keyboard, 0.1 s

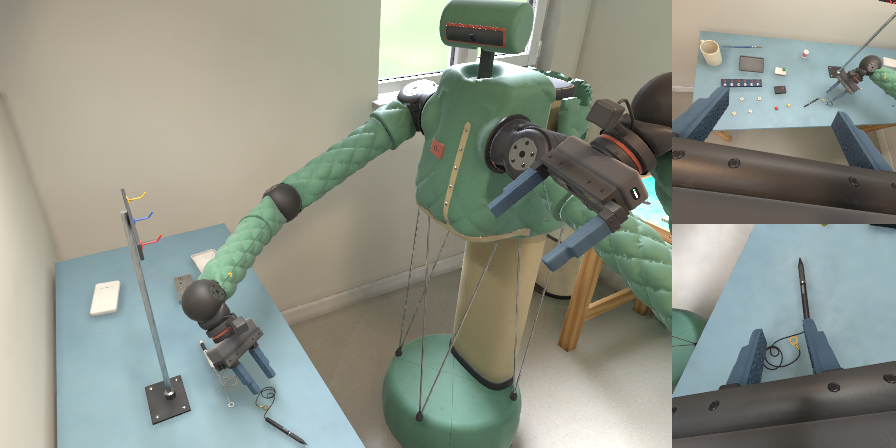R -163 792 724, 56 76 -33, -50 -1 -87, 40. L 224 299 503, -75 65 -16, -24 -3 97, 110. Camera 1668, 0 50 87, 100 1 0

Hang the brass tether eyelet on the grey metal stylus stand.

R> f8 s3 q1
